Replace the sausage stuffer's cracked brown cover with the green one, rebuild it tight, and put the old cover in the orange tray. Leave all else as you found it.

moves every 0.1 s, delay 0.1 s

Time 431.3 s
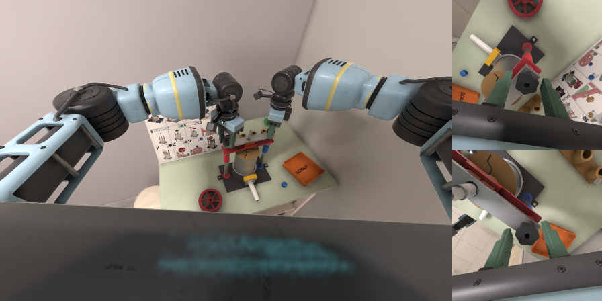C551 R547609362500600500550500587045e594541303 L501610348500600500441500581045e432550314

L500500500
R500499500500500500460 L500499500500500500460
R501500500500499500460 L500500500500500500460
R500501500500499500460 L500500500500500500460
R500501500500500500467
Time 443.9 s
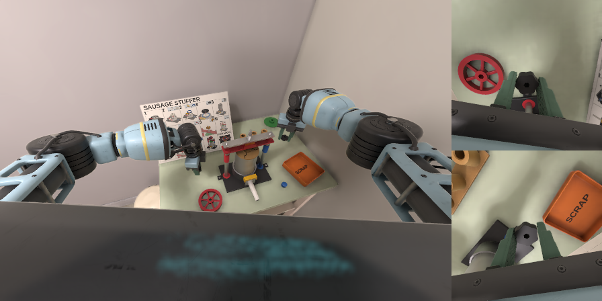C551 R573637378499600500595500470032e583562305 L469650340500600500507500600032e405573302

R504517502500502499500 L497521499
R501510500500501499500 L498517499
L499507500
hold
hold
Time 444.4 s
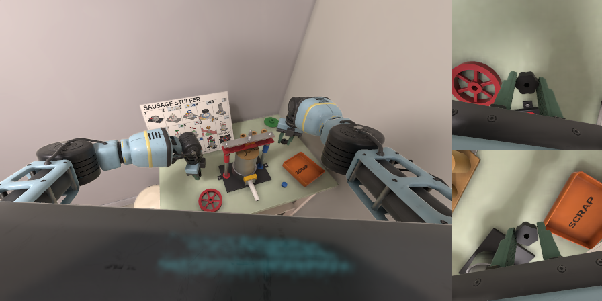C551 R575643380500600500594500467032e572567305 L468658340500600500507500600032e406577301

hold
R500499500e512498500 L500499501
Re523497500
R501499500e528497501
R501499500e528498502
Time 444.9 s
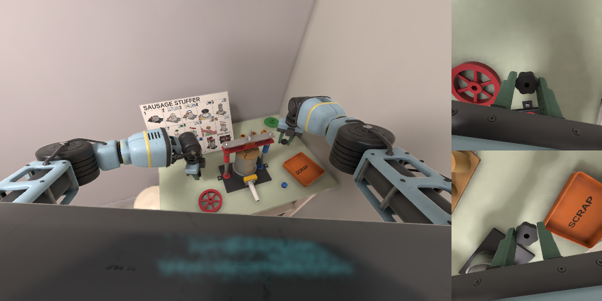C551 R575643378500600500594500467032e576566304 L468658339500600500507500600032e406577300

Re528498503 L500498501e493504505
Re527499503 Le493505506
Re525501503 Le493507506
Re522502503 Le492508506
Re519503503 Le493509506
